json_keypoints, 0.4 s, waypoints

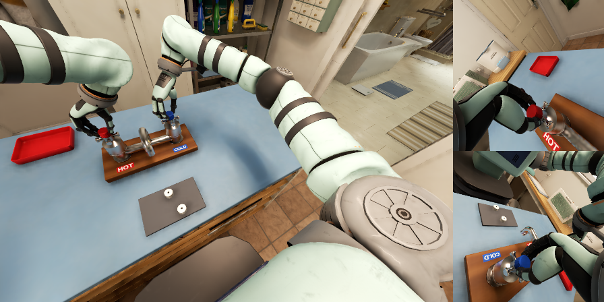R 560 -95 146, 0 0 -100, -50 86 0, 19, tips 13 24 104, 20 55 106, 6 56 106. L 559 86 145, 0 0 -100, -26 -97 0, 19, tips 12 -22 104, 20 -54 105, 5 -53 105. Base. Camera 148 -41 468, 49 -36 -79, -49 -87 8
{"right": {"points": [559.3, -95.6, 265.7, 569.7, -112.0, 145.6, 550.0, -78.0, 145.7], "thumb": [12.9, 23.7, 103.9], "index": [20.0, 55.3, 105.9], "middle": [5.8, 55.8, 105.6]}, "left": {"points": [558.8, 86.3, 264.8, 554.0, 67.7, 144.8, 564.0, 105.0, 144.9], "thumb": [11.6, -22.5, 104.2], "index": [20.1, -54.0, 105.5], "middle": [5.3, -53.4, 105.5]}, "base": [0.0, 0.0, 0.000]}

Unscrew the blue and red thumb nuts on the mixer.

{"right": {"points": [559.5, -95.8, 267.2, 570.1, -113.9, 147.2, 549.5, -77.8, 147.1], "thumb": [12.8, 21.8, 104.0], "index": [20.1, 56.8, 106.0], "middle": [5.8, 57.2, 105.8]}, "left": {"points": [559.3, 85.2, 266.8, 553.9, 65.8, 146.7, 564.7, 105.2, 146.8], "thumb": [11.5, -21.0, 104.3], "index": [20.0, -55.8, 105.6], "middle": [5.3, -55.1, 105.7]}, "base": [0.1, 0.0, 0.000]}
